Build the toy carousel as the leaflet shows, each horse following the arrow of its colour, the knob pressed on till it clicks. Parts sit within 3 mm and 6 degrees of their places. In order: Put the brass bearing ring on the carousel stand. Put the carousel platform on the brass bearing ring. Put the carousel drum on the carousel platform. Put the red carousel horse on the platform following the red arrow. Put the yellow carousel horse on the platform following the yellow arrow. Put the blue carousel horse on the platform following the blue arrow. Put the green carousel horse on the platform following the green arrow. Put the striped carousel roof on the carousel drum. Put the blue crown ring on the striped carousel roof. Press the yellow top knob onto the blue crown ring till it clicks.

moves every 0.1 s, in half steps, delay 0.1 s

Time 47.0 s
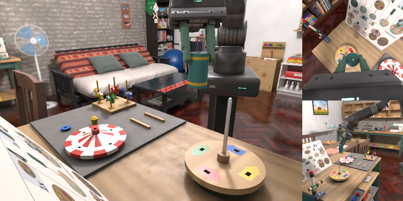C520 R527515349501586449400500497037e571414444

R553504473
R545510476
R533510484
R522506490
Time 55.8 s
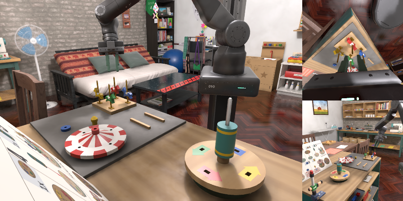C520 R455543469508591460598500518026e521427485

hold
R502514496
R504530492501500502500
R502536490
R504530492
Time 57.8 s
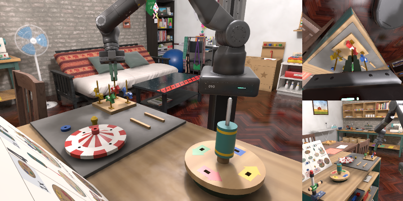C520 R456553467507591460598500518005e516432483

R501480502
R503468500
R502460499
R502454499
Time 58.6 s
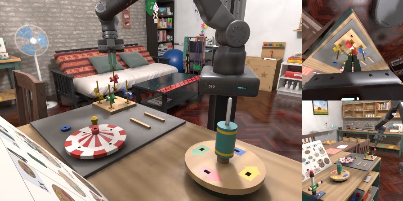C520 R456539466507591460598500518005e525424484

R522468451
R534482424500502500500
R542496402
R548500387
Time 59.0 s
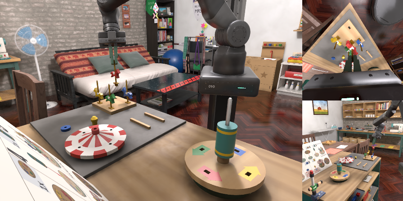C520 R460533456507591460599500517005e530421480

R550500380498502501500
R553500378
R553500378500502500500
R553500378500504500500
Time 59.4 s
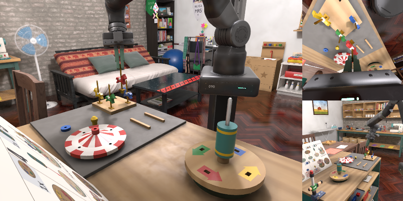C520 R471534430506591460599501516005e537418468

R553500378
R553500378
R553500378497502500500
R552500379
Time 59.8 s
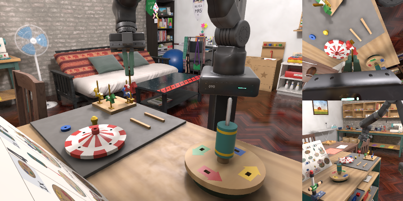C520 R484534400505592460599500514005e545419453

R552500379500502500500
R553500378500504500500
R553498378
R554498379498502501500
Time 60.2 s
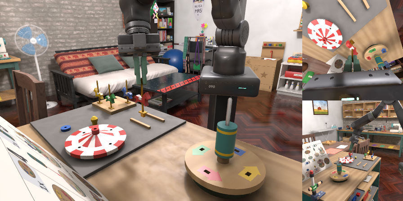C520 R493535376505592460599500512005e549422443

R553500381498502501500
R553500378
R552500379497502500500
R553500388499504498500
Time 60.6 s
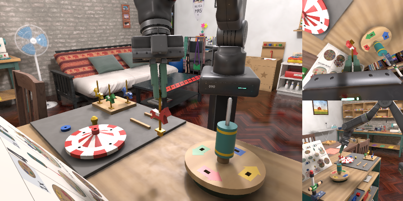C520 R505535349504592460599500511005e555429430

R556504404
R563514447
R567522495498500501500
R558524525
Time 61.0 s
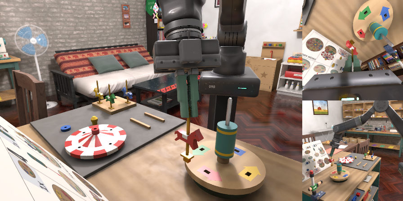C520 R517537329504592460600500509005e561435419

R545524530
R523524520
R509518508
R503510503
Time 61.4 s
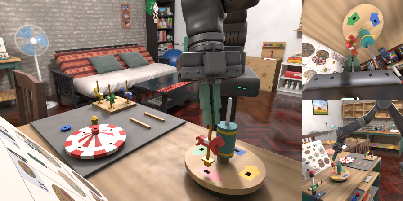C520 R527543334503591460600500509005e565433420

hold
hold
R500498503
hold
hold
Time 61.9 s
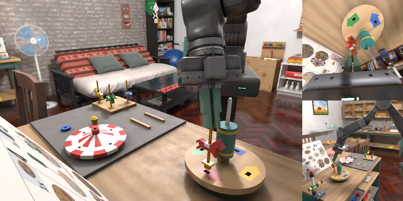C520 R527544334503592460600500509005e565433420

hold
R500498503
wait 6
R501500502
R503504503
R503508503499502498500
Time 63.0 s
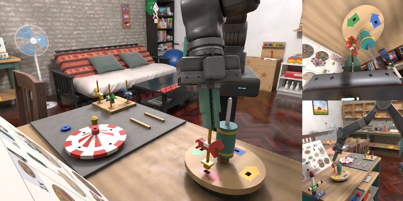C520 R527544334503592460600500509005e565433420

R501508502
R500508503
R501506502
R501506502
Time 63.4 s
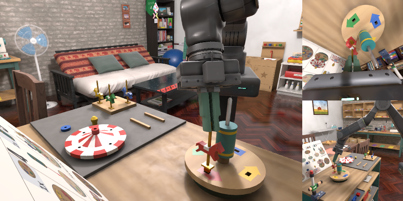C520 R527547334504591459600500508005e565434419

R501508502
R501510502
R501506502
R501504502
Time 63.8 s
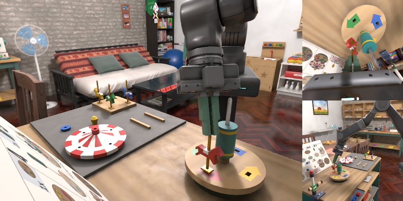C520 R527549334504591459600500508005e564435418

hold
hold
hold
R501498502500500500519
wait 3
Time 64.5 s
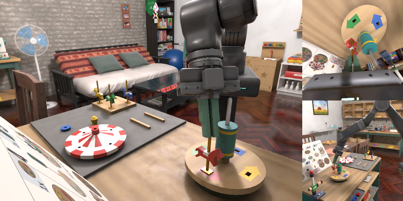C520 R527549334504591459600500508005e564435418

hold
hold
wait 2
R501488502
R500474503500500500503
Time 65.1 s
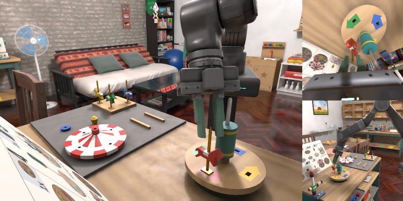C520 R527549334504591459600500508024e564435418

R494456512
R484448525
R465462552
R446484577
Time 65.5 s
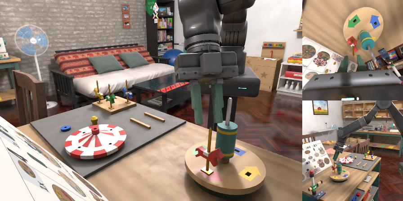C520 R525541337504591459600500508027e565431422

R433496595
R429498603498500501500
R426498606
R426500606
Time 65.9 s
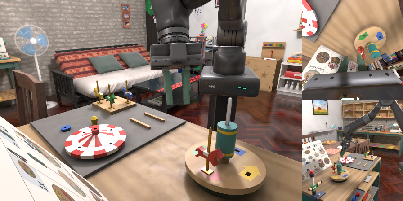C520 R511539356503591459600500508027e558425433

R427500607
R427498607
R427498607
R427500605
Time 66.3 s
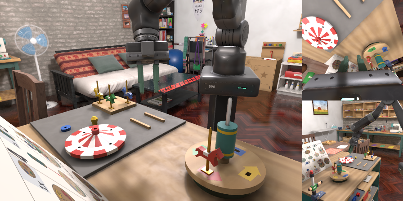C520 R495539379503591458600500508027e549422444

R427500605
R426500606
R427500607
R429498606
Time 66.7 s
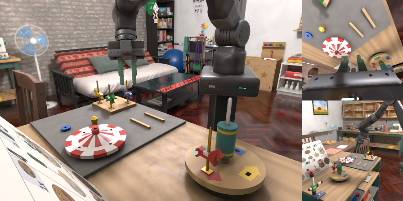C520 R478540402503591458600500508027e539422454

R429498606
R427498605
R427498605
R427498605
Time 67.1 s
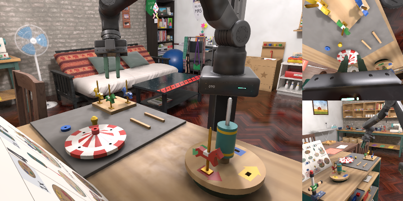C520 R460540428503591458600500508027e527426467

R432500601498500501500
R439500593
R447504578
R460508558
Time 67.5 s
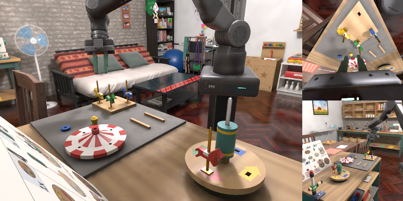C520 R446540446503590457600500508027e520430475

R478516530
R495518509
hold
R502502499
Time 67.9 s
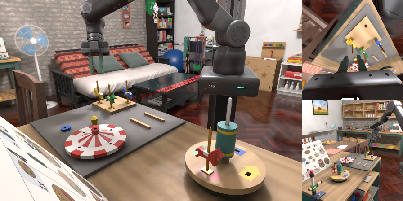C520 R441543454503591458600500508027e514434479

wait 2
R501498502
hold
R502506499
R503522495
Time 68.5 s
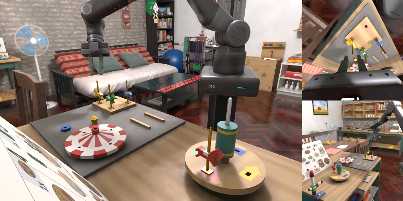C520 R440544454503591458600500508027e514435478

R504532492
R504530492
R502526493
R502522496
